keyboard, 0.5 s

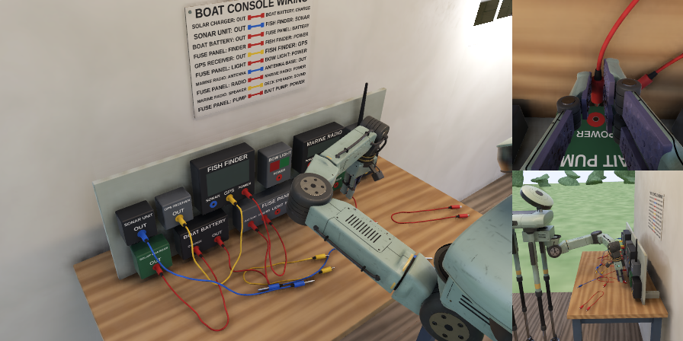R 311 794 1053, -11 98 15, -81 0 -58, 11. Base. Camera 853, 0 56 83, 100 -1 0

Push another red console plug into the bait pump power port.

> a3 f1 w3 x11
